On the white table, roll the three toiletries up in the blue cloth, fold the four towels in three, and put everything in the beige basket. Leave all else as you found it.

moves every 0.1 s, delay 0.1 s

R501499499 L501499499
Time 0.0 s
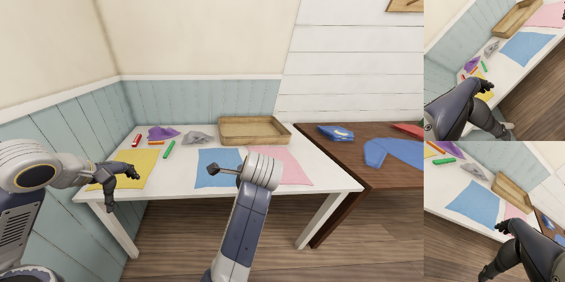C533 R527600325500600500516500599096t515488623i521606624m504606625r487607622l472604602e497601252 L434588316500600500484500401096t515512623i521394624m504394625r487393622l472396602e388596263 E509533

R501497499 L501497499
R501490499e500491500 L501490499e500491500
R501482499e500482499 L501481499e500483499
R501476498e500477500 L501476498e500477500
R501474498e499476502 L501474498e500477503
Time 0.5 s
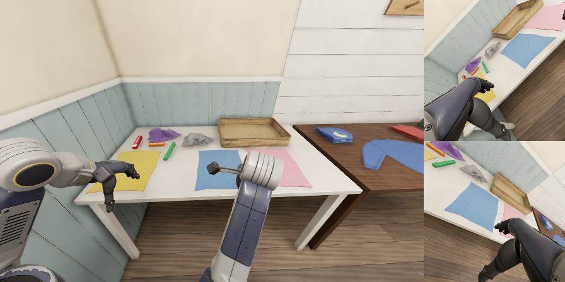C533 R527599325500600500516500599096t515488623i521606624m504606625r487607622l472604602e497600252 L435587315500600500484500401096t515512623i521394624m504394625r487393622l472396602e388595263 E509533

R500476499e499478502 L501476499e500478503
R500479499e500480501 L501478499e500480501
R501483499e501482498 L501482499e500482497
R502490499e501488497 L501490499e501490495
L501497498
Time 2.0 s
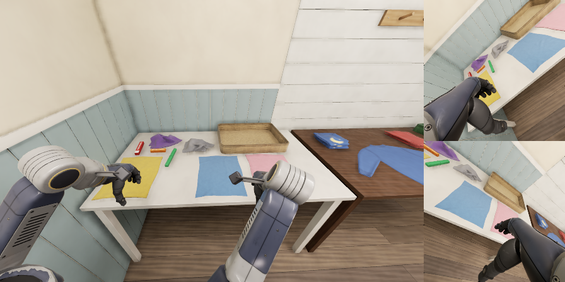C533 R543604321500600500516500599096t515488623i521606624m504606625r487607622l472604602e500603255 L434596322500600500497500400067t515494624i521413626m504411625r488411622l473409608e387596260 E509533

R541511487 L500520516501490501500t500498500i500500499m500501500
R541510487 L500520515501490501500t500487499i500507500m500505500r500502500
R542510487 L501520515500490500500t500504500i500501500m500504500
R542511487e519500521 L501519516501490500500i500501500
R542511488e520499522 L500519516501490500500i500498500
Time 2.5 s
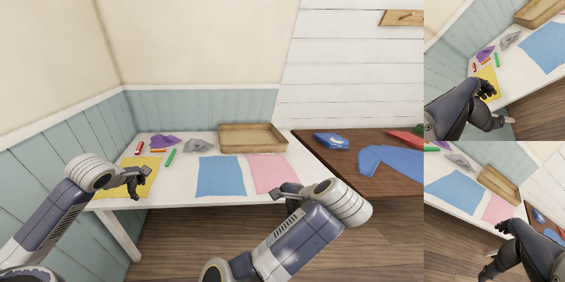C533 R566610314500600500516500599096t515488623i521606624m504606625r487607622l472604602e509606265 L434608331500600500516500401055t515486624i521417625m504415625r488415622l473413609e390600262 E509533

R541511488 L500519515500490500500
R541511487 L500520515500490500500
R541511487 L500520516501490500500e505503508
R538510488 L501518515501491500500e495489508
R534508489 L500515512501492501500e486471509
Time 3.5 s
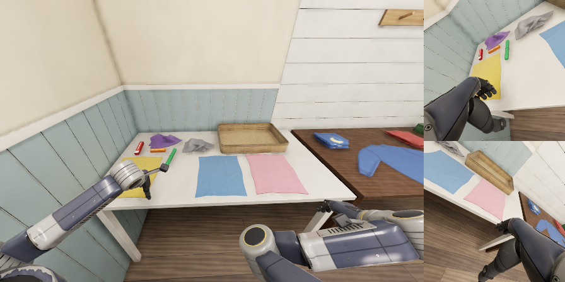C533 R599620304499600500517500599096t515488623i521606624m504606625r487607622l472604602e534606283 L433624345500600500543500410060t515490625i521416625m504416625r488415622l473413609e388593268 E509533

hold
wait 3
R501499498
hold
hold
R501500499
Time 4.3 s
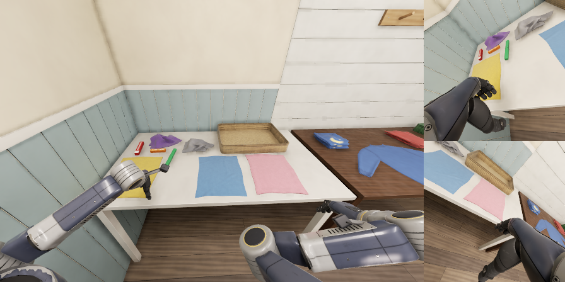C533 R599620304500600500517500599096t515488623i521606624m504606625r487607622l472604602e534607282 L433625345500600500542500409060t515490625i521416625m504416625r488415622l473413609e388593268 E509533

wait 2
L499500499501499500500
L497501499
L493502498502498500500
L489503498504496501500e497501490
L486504497505495501500e496501487
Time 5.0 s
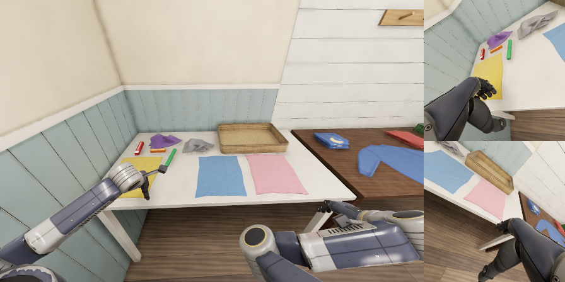C533 R599620304500600500517500599096t515488623i521606624m504606625r487607622l472604602e534607282 L430626345500600503545503411060t515490625i521416625m504416625r488415622l473413609e388594266 E509533

L482506496506494501500e496504482
L480507495507493501500e497506478
L480508492507493501500e498508474
L481510488507493500500e501511470
L485512483507492498500
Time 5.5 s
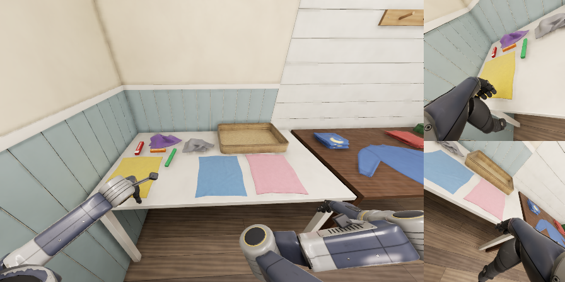C533 R599620304500600500517500599096t515488623i521606624m504606625r487607622l472604602e534606283 L419630342497599515556514418060t515490625i521416625m504416625r488415622l473413609e386596254 E509533

L493513478507490496500
L501512475507489494500e519529466
L508509476507489492500e526534468
L513503478508488491500e531533472
L515496481509487490500e536532476
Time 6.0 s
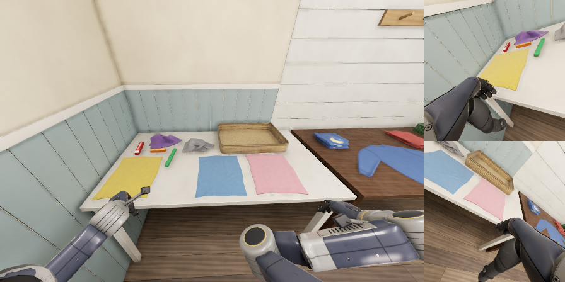C533 R599619304500600500517500599096t515488623i521606624m504606625r487607622l472604602e534606283 L420636330505595531574517435060t515490625i521416625m504416625r488415622l473413609e398613232 E509533

L515490485511487489500e541531480
L514487487511487490500e544530484
L514490488507489492500e548528489
L517500489500495495500e551525495
L523511490493502499500e550522501
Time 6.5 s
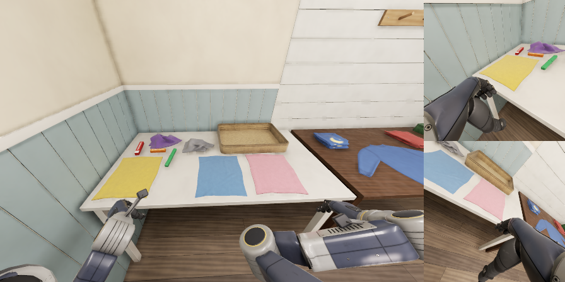C533 R599620304500600500517500599096t515488623i521606624m504606625r487607622l472604602e534607283 L427631325512588546588512454060t515490625i521416625m504416625r488415622l473413609e417626224 E509533

L528517494488509502500e548519508
L530514500487514504500e546515515
L529506506489516506500e542512521
L526497510492516507500e537509526
L521489514494516509500
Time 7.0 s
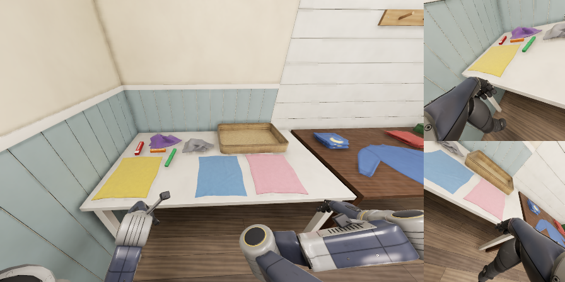C533 R599620304500600500517500599096t515488623i521606624m504606625r487607622l472604602e534606283 L444637325512596524573507432060t515491625i521416625m504416625r488415622l473413609e446636232 E509533

L515483517496516510500
L509481520497513510500e520501536
L501482522498508508500e512499538
L493486525498503504500e508497538
L489492525498499499500e504495535
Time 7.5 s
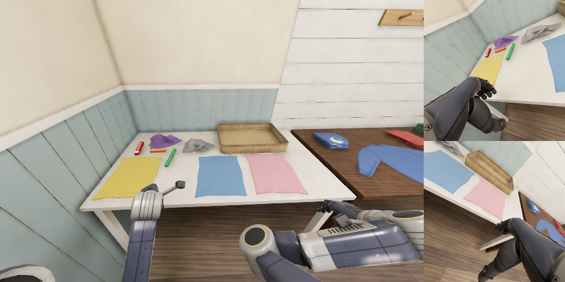C533 R599620304500600500517500599096t515488623i521606624m504606625r487607622l472604602e534606283 L447628335501599517557513419060t515491625i521416625m504416625r488415622l473413609e455637248 E509533

L486496524498495496500e500494532
L483498522498493494500e497493530
L482497520499493494500e495493527
L482496517499494495500e494493523
L483496514499495496500e493493519
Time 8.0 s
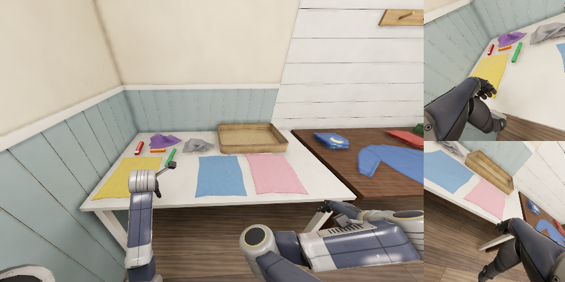C533 R599620304500600500517500599096t515488623i521606624m504606625r487607622l472604602e534606283 L438626348508599513566504425060t515491625i521416625m504416625r488415622l473413609e455634266 E509533

L485496510500495497500e493494515
L488496507500496498500e494496511
L492497505500498498500
L495498502500499499500
hold
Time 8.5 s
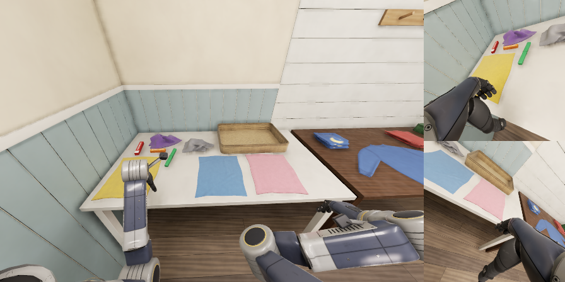C533 R599620304500600500517500599096t515488623i521606624m504606625r487607622l472604602e534606282 L432625353512598512571500429060t515491625i521416625m504416625r488415622l473413609e452631274 E509533

hold
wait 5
E500505
L500499498 E499526
E497554
E496576
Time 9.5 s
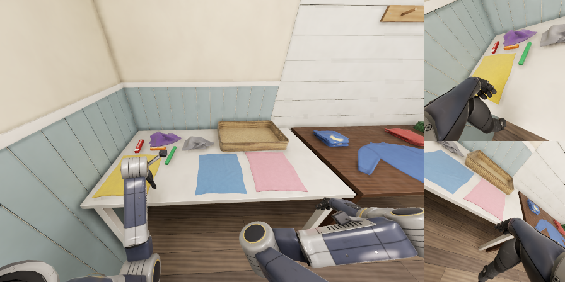C535 R599619304500600500517500599096t515488623i521606624m504606625r487607622l472604602e534606283 L432624353512599512571500430060t515491625i521416625m504416625r488415622l473413609e452630274 E509535

E496578
E497557
hold
hold
hold
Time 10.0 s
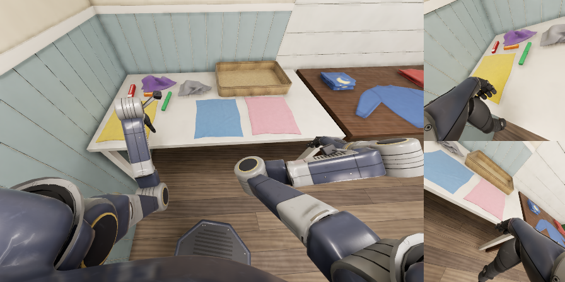C554 R598610311500600500515500599096t515488623i521606624m504606625r487607622l472604602e533597288 L430615357512599512572500430060t515491625i521416625m504416625r488415622l473413609e451621279 E508554

hold
hold
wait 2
B503501501
B510503504
B519507507
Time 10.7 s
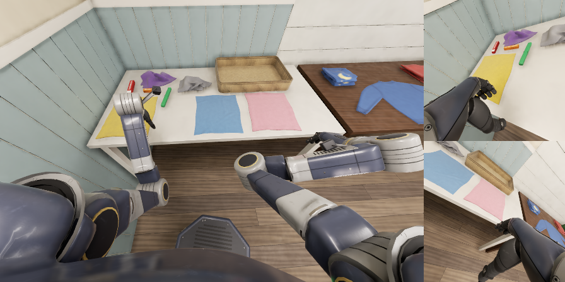C555 R598610311500600500515500599096t515488623i521606624m504606625r487607622l472604602e533597289 L430615358512598513572500430060t515491625i521416625m504416625r488415622l473413609e451621280 E508555

B527510509
B535513512
B542515515
L500500500 B547517517
B550519518
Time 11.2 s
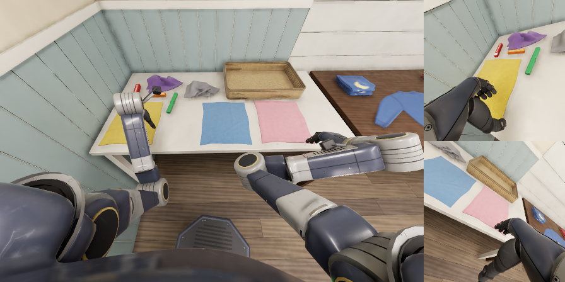C555 R598610312500600500515500599096t515488623i521606624m504606625r487607622l472604602e534597286 L430615358512599513572500430060t515491625i521416625m504416625r488415622l473413609e452621277 E508555

B553520519
B555520520
B555520520
B554520519
B551519518
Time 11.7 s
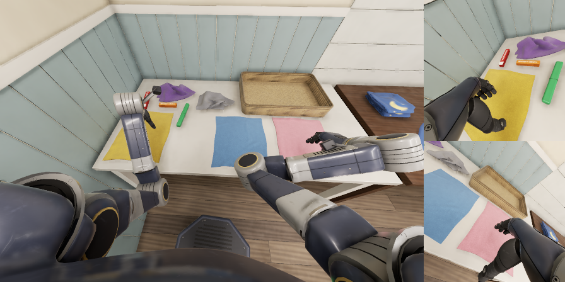C555 R598610311500600500515500599096t515488623i521606624m504606625r487607622l472604602e534597285 L430615358512599512572500430060t515491625i521416625m504416625r488415622l473413609e452621276 E508555

B546517517
B540515515
B534512512
B527509510
B518507507
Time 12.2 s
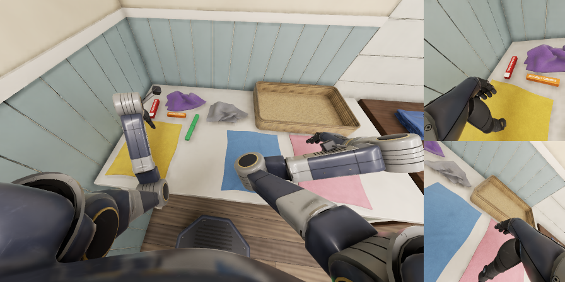C555 R598610311500600500515500599096t515488623i521606624m504606625r487607622l472604602e534597286 L430615357512599512572500430060t515491625i521416625m504416625r488415622l473413609e452621277 E508555

B509504503
hold
hold
hold
hold
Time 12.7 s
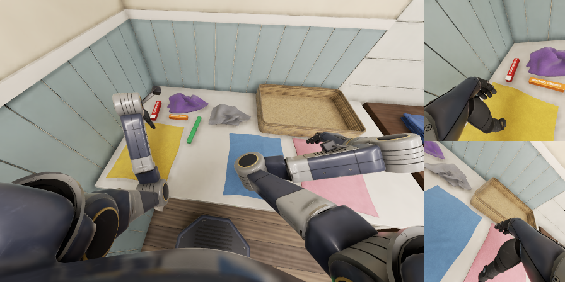C555 R598610311500600500515500599096t515488623i521606624m504606625r487607622l472604602e533597289 L430615358512598513572500430060t515491625i521416625m504416625r488415622l473413609e451621280 E508555

hold
hold
hold
hold
hold
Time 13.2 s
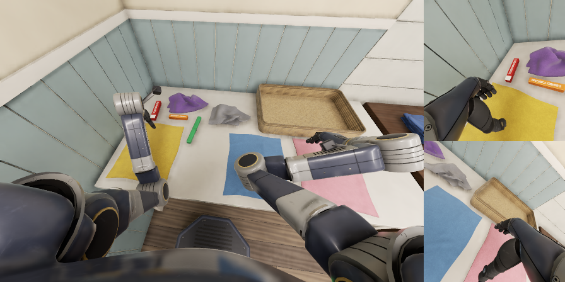C555 R598610311500600500515500599096t515488623i521606624m504606625r487607622l472604602e533597289 L430615358512599512572500430060t515491625i521416625m504416625r488415622l473413609e451621279 E508555

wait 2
R503497500501500499500
R507494501502501498500e506502501
R511490503503502497500e510503501
R515487504504502496500e514504502
R519483505506503495500e519505502
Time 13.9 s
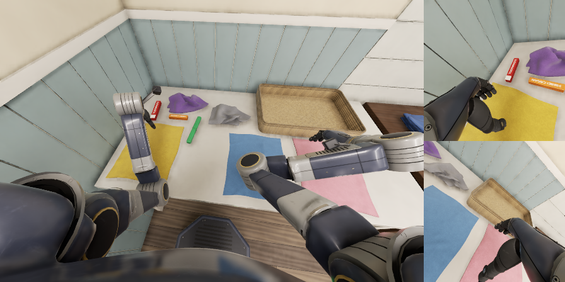C555 R601608312503600503517497599096t515488623i521606624m504606625r487607622l472604602e536598289 L430615358512599512572500430060t515491625i521416625m504416625r488415622l473413609e451621279 E508555

R522480505506503494500e523506501
R523478504506503493500e526506500
R525476504507503493500e529507498
R525474503507502492500e532508496
R524474502507502491500e534509493
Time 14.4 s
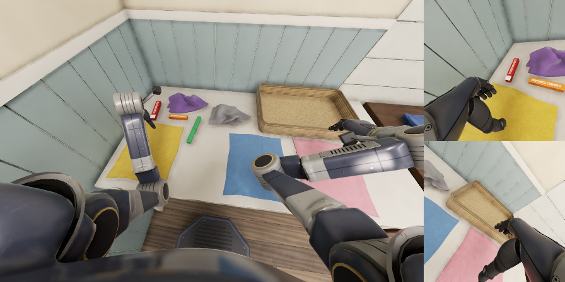C555 R613596316515598513521484596096t515488623i521606624m504606625r487607622l472604602e549601290 L430615358512599512572500430060t515491625i521416625m504416625r488415622l473413609e451621279 E508555

R523475501506501492500e536510491
R521477501504501492500e537509488
R519480500503500493500e536510484
R516485498502499494500e536510480
R513491497501499495500e534510476
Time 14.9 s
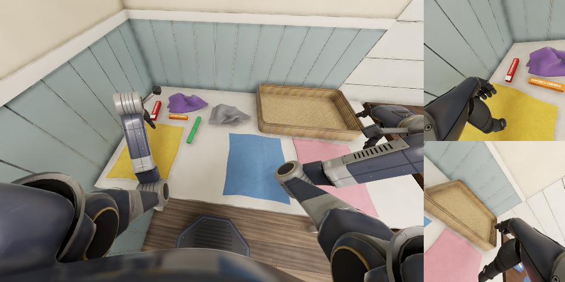C555 R627582317531593521519472594096t515488623i521606624m504606625r487607622l472604602e574606281 L430615358512599512572500430060t515491625i521416625m504416625r488415622l473413609e451621279 E508555

R510496497499498497500e532510473
R508502496498498499500e530509471
R506508495497498500500e526509469
R503513494496497502500e523508468
R501517492495497504500e519507468
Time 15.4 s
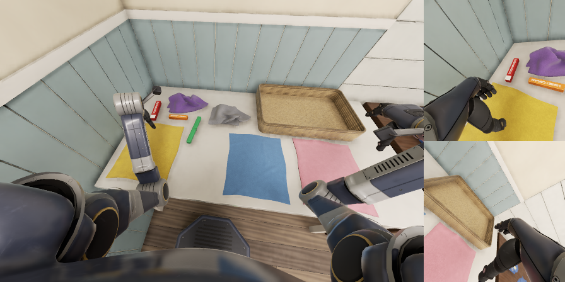C555 R632583315534592518514476596096t515488623i521606624m504606625r487607622l472604602e589611265 L430615358512599512572500430060t515491625i521416625m504416625r488415622l473413609e451621279 E508555

R499521491495498506500e515506468
R498523490495499508500e512506468
R497525489495499508500e510505470
R495525488495499509500e507505472
R494523488495500509500e504503475
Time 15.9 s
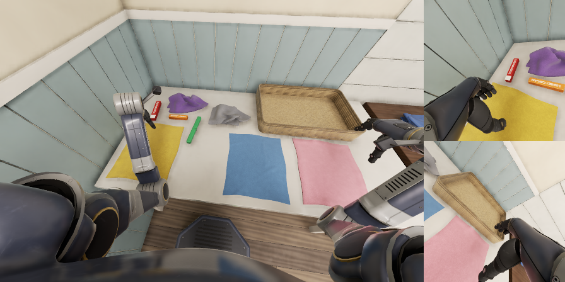C555 R631594311522597511514486598096t515488623i521606624m504606625r487607622l472604602e595614251 L430615358512599512572500430060t515491625i521416625m504416625r488415622l473413609e451621280 E508555

R493521489495500509500e502502477
R493519490496500508500e501502480
R493517490497501507500e500503484
R494513492497501507500e500502487
R495509494498500505500e501500490
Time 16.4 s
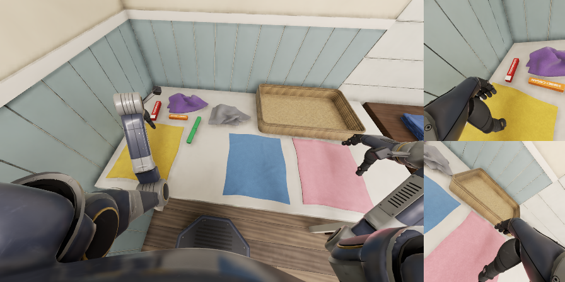C555 R627607305506600502515497599096t515488623i521606624m504606625r487607622l472604602e596616238 L430615358512599512572500430060t515491625i521416625m504416625r488415622l473413609e451621280 E508555

R496506495499500503500e500501493
R498503497e500501497
R499501498500500501500
hold
hold
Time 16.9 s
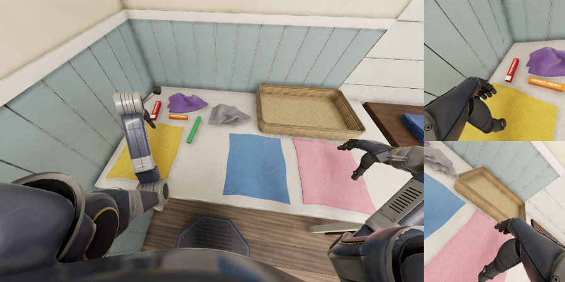C555 R625610303500600500516500599096t515488623i521606624m504606625r487607622l472604602e595616235 L430615358512599512572500430060t515491625i521416625m504416625r488415622l473413609e451621280 E508555

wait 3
R498498500
hold
hold
L502500500i500501500m500501500r500501500l500502500
L513500503500497500500t500496500i500505500m500505500r500505500l500505500
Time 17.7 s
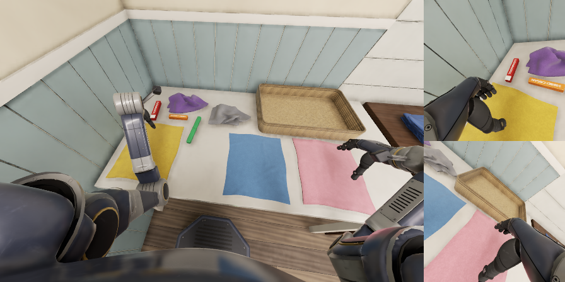C555 R625610303500600500516500599096t515488623i521606624m504606625r487607622l472604602e596616235 L430615358512599512572500430060t515491625i521416625m504416625r488415622l473413609e451621280 E508555

L527500507500494500500
L538502511500492500500t500496500
L545503513500490500500t500497500
L545505513500489500500t500490499i500505500m500503500
L541507512500490500500t500498500i500502500m500501500
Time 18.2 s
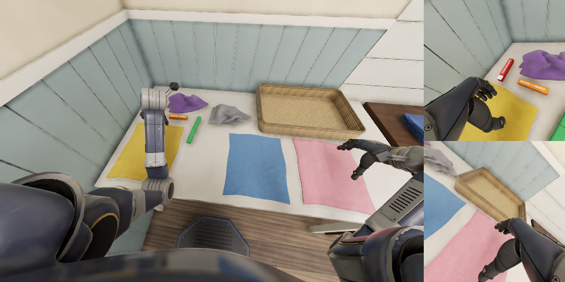C555 R625610303500600500516500599096t515488623i521606624m504606625r487607622l472604602e596616235 L449616363510599514581500442050t515486625i521421625m504421625r488420622l473418609e458618284 E508555

L538508511500490500500t500502500i500499500m500499500
L534509510500489499500
L531512509501489499500m500499500
L528513508501490500500
L524515506500491500500
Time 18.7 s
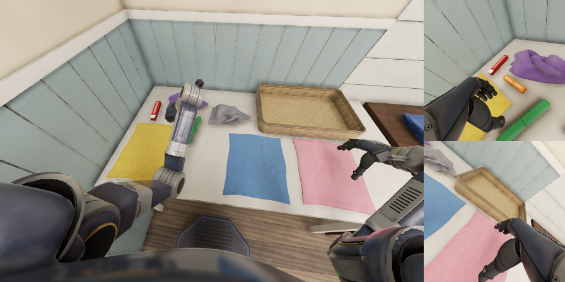C555 R625610303500600500516500599096t515488623i521606624m504606625r487607622l472604602e595616235 L467621369507598516591500458050t515485625i521421626m504420625r488420622l473418609e466615288 E508555

L520518505500492499500
L515524505500493499500
L512528504500495500500
L508525502500497500500
L505519500
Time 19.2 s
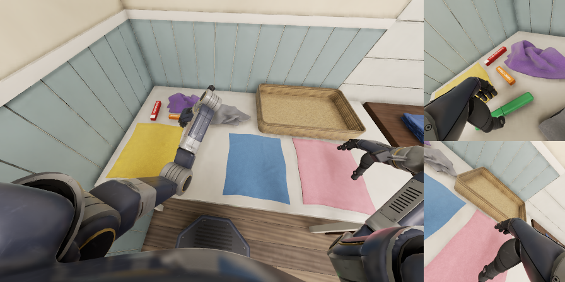C555 R625610303500600500516500599096t515488623i521606624m504606625r487607622l472604602e595616235 L479635372504599516596501472050t515485625i521421626m504420625r488420622l473418609e472612289 E508555

L501510499500499499500
hold
hold
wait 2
L498499500
hold
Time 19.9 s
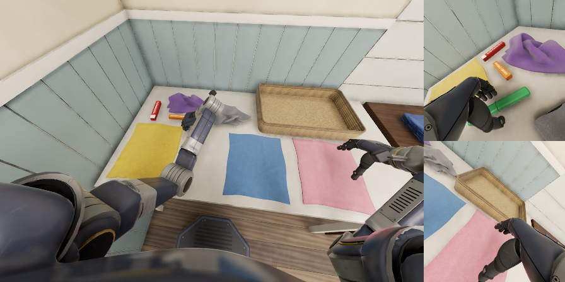C555 R625610303500600500516500599096t515488623i521606624m504606625r487607622l472604602e595616235 L480639373505599517596500473050t515485625i521421626m504420625r488420622l473418609e472612289 E508555

hold
hold
L498500499
L499502499
L499504499
L499505499
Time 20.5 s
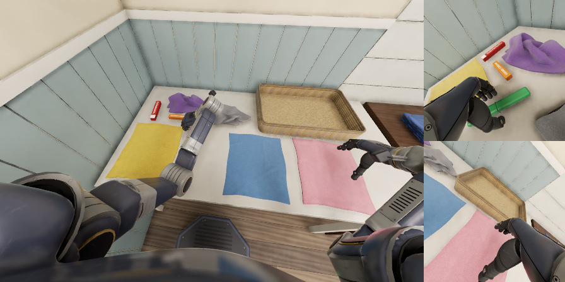C555 R625610303500600500516500599096t515488623i521606624m504606625r487607622l472604602e595616235 L479640373505599517596500473050t515485625i521421626m504420625r488420622l473418609e471613288 E508555

L499505499
L499505499
L499505499
L499505499
L499505499
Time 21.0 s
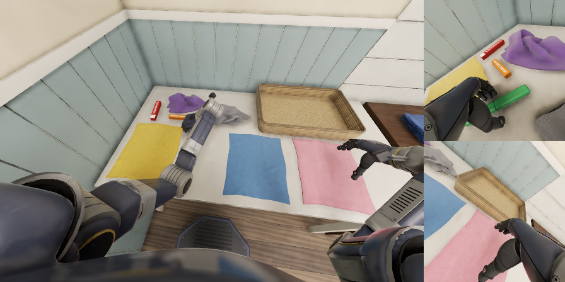C555 R625610303500600500516500599096t515488623i521606624m504606625r487607622l472604602e595616235 L479643373505599516596500473050t515485625i521421626m504420625r488420622l473418609e471613288 E508555

L499505499
L499504499
L499504499
L500503499500500500500
L499500500
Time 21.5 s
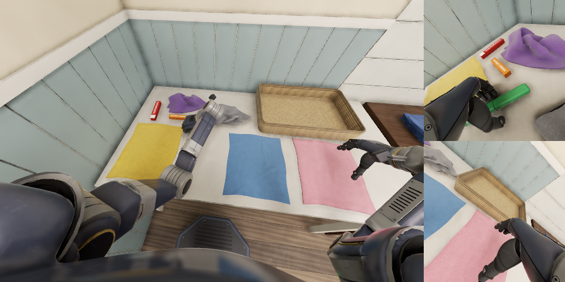C555 R625610303500600500516500599096t515488623i521606624m504606625r487607622l472604602e595616235 L479644373504598517596500473050t515485625i521421626m504421625r488420622l473418609e471613288 E508555

hold
L499500499
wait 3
L500500499t500495500i500505500m500505500r500505500l500507500
L500499499
Lt500495500i500505500r500505500l500506500
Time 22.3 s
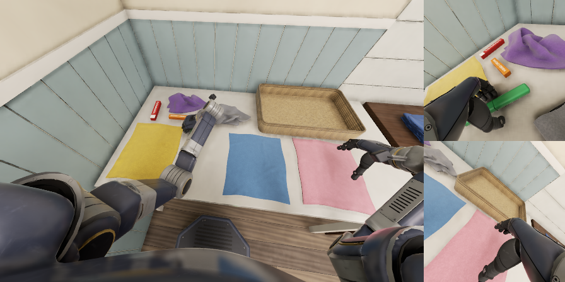C555 R625610303500600500516500599096t515488623i521606624m504606625r487607622l472604602e595616235 L479644373504599517596500473046t515483625i521423626m504423625r488422622l472422609e471613288 E508555

Lt500496500i500506500m500505500r500505500l500506500
Lt500496500i500506500m500505500r500505500l500506500
Lt500496500i500506500m500505500r500505500l500506500
Lt500495500i500506500m500505500r500505500l500505500
Lt500495500i500506500m500505500r500505500l500505500
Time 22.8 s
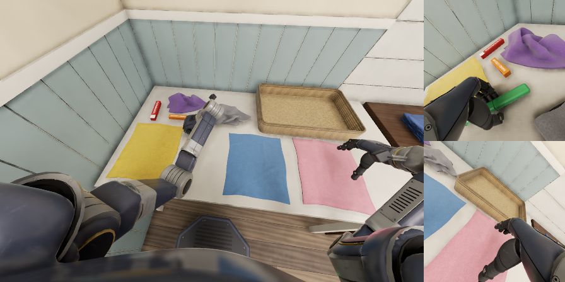C555 R625610303500600500516500599096t515488623i521606624m504606625r487607622l472604602e595616235 L479644373504598517596500473031t515477625i521432626m504431625r488430622l472431609e471613287 E508555

Lt500495500i500506500m500505500r500505500l500505500
Lt500495500i500506500m500505500r500505500l500504500
Lt500499500i500502500m500505500r500505500l500505500
Lm500505500r500505500l500499500
Lt500494499i500504499m499500500r500507500l501500500
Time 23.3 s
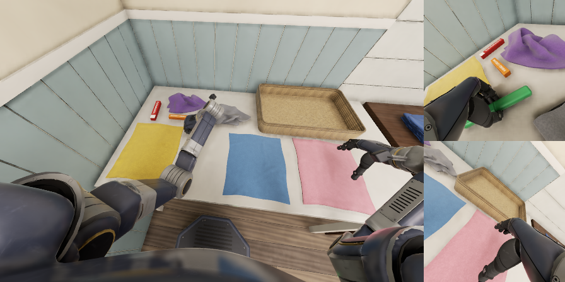C555 R625610303500600500516500599096t515488623i521606624m504606625r487607622l472604602e595616235 L479644373504598517596500473022t515474625i521438626m504437625r488437622l472437609e471613287 E508555

Lt500486497i500507498m500500499r500501500l501500500
Lt501479494i500510497m500502498r500502499
Lt501478493i499511496m500504498r500504499
L499498500t501480494r500504499
L499487500
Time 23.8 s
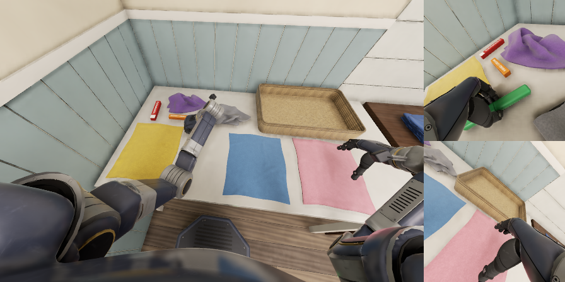C555 R625610303500600500516500599096t515488623i521606624m504606625r487607622l472604602e595616235 L479644373504598517596500473019t516472625i521438626m504438625r487439622l473438609e471613287 E508555

L498475499500501499500t500481494r501504498
L499473498500504499500
L501479497500508500500
L507485493500512500500
L513489487500515500500
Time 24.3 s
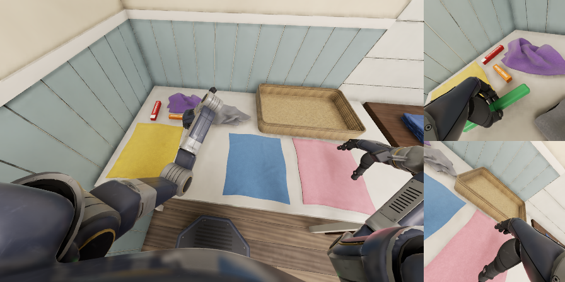C555 R625610303500600500516500599096t515488623i521606624m504606625r487607622l472604602e595616235 L480633372506598516594500467019t516472625i520438626m504438625r487440622l473438609e471612289 E508555

L519491482501516500500
L523493478500515500500
L527494475500515500500
L530495474500516500500t499481494r500503499
L532496473500516500500
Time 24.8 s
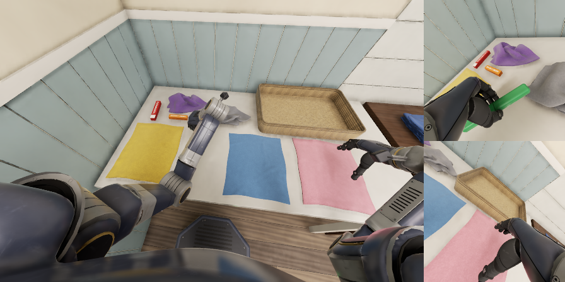C555 R625610303500600500516500599096t515488623i521606624m504606625r487607622l472604602e595616235 L493629361511598514579500439019t516472625i520438626m504438625r487440622l473438609e470618280 E508555

L532497472500516500500
L530498472500516500500
L528498474500515499500
L528500476500515499500
L528501477500516500500
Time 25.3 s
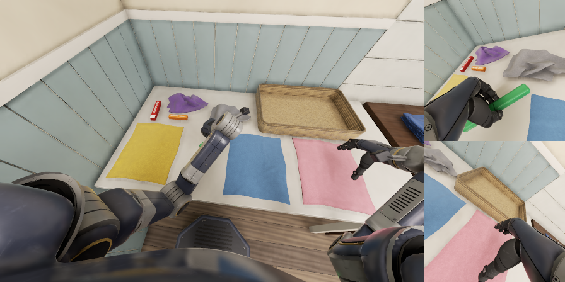C555 R625610303500600500516500599096t515488623i521606624m504606625r487607622l472604602e595616235 L509627347514598511559500419019t516472625i520438626m504438625r487440622l473438609e470620274 E508555

L527501477500516500500t498481494
L527502476499516500500
L528503476499516500500
L528504476500516499500
L529505476500516499500
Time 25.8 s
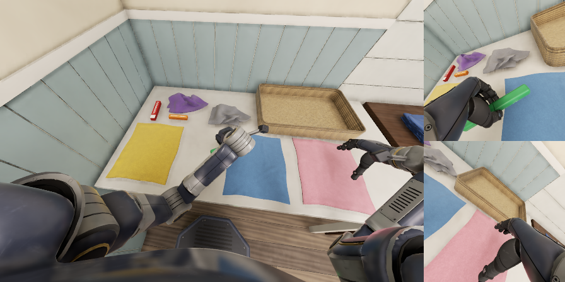C555 R625610303500600500516500599096t515488623i521606624m504606625r487607622l472604602e595616235 L527629332517599505529500404019t515472625i520438626m504438625r487439622l473438609e470622270 E508555

L530506476500515500500
L530507475500515500500
L530508475500516499500
L528509476500515499500
L524508479500512500500
